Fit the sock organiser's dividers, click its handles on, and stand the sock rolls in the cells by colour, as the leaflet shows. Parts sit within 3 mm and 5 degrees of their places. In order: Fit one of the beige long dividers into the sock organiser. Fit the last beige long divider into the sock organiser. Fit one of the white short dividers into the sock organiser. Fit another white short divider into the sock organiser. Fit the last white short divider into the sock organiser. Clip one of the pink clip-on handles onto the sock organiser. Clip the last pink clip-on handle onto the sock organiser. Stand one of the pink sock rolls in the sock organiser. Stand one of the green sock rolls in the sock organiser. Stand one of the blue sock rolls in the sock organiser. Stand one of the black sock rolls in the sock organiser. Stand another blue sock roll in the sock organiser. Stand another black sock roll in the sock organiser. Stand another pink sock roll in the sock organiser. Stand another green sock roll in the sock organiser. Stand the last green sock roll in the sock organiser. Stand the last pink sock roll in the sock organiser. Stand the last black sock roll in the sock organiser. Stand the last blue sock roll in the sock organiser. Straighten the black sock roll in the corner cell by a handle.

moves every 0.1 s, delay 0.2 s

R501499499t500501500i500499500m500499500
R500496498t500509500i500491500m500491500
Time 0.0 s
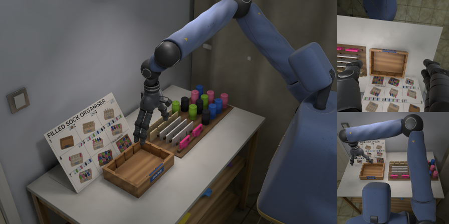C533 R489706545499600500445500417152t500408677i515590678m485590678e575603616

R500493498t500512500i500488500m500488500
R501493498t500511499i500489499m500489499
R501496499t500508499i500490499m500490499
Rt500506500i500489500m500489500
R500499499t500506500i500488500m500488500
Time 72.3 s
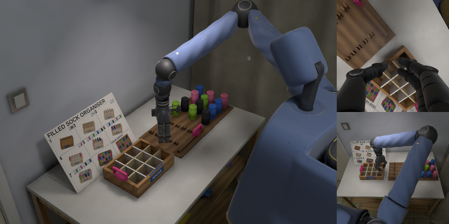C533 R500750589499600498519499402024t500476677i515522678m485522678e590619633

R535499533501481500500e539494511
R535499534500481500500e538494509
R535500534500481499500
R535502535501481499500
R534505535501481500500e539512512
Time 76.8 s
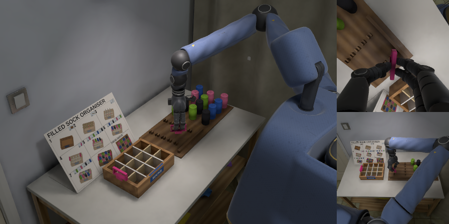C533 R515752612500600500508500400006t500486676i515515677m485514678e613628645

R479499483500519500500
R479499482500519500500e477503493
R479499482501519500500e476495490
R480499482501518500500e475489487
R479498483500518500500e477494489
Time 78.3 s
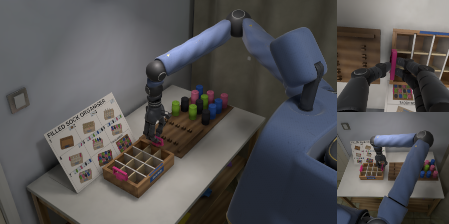C533 R490754593500600500442500419006t500486676i515515677m485514678e582631634

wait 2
R499501500499500502500
R499503501498499503500
R500505501498499502500
R500504499
R499505498499500501500
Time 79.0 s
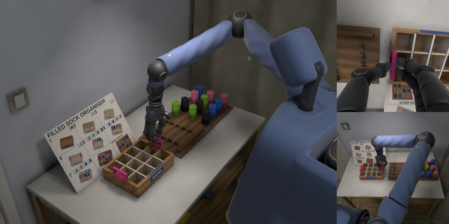C533 R489755593498600498442497418006t500486676i515515677m485514678e584632635

R500505498
R501506499500500500500
R500506499
R500507498
R500507498
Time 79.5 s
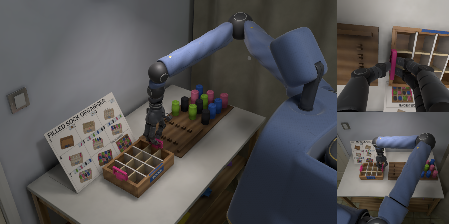C533 R489758593497600497443496418006t500486676i515515677m485514678e585635636

R500506499
R500509499
hold
hold
R500504498
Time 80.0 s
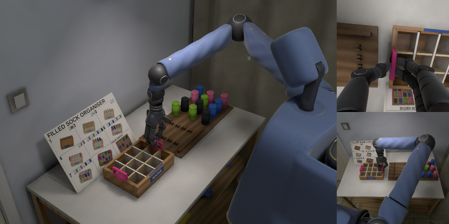C533 R489760593497600497443496418006t500486675i515515677m485514677e584637637

R500501498
R500499498
R500497498
R500497498
R500497498
hold
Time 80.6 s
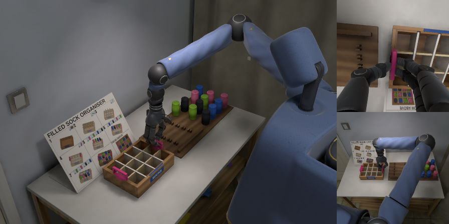C533 R489760593497600497443496418006t500486676i515515677m485514677e585637637

hold
R500498498t500510496i500493497m500492497
R500499499t500501500i500499500m500499500
Rt500499500i500501500m500501500
R500498499t500498500i500503500m500503500
R500493499t500497499i500504499m500504499e501494499
R501486500t500501499i500499499m500499499
R505479509t500492500i500507500m500507500
R510477521500501500500t500483501i500516501m500515501
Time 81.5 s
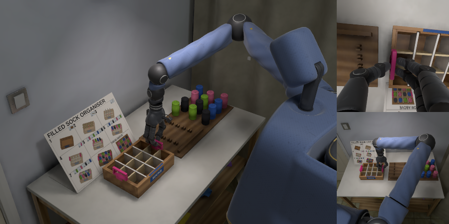C533 R489759593497600497443496418012t500483676i515518677m485517678e585635636

R516483535500504500500t500479501i500519501m500520501
R521491544500505499500
R523497549500506499500e531500512
R522498549501507499500e530500511
R523498548501508499500e529502510
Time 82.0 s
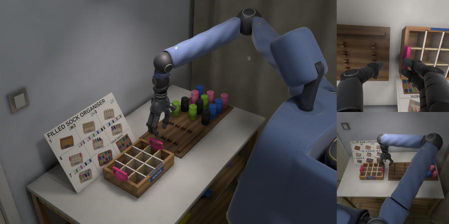C533 R496751607497600497439496421050t500463677i515536678m485535678e596631640

R523498548501508499500e529503510
R523498549501507500500e529503509
R522499548501507499500e525502507
R523499548501507499500
R522498548501508499500
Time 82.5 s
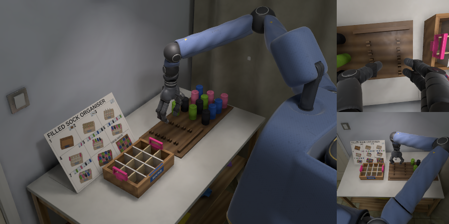C533 R508750633498600498429497429055t500461677i515538678m485538678e613631646

R523499549501508499500
R523499549501507499500e517504504
R523498549501507500500e515502503
R522498548502508500500
R523499548502508499500
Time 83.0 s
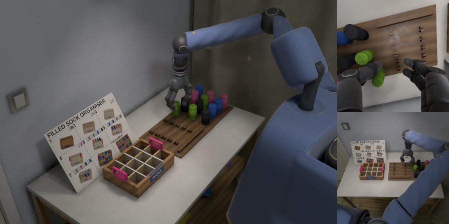C533 R520751660499600498420498439055t500461677i515538678m485538678e624633649

R523498548501507499500
R522498549501507499500e505505502
R523499549501507499500e503504501
R522500548502507499500
R522502547502507499500
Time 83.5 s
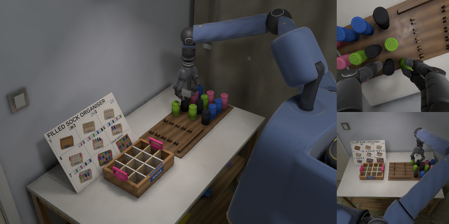C533 R532751686499600498413499451055t500461677i515538678m485538678e631634650

R519504542502505500500
R516507533501503500500
R510508520
R504508508
R501504502
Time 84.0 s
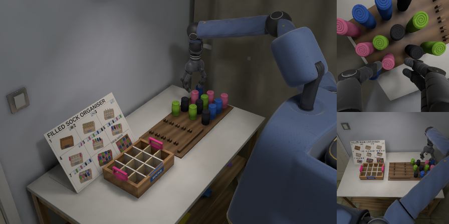C533 R543753709500600499408499460055t500461677i515538678m485538678e631638651

hold
hold
hold
hold
hold
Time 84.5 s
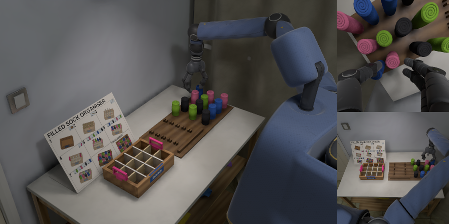C533 R544756712500600500408500460055t500461677i515538678m485538678e631640651

hold
R499497497
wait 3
R501504499
R503509498e496506501
R503513498
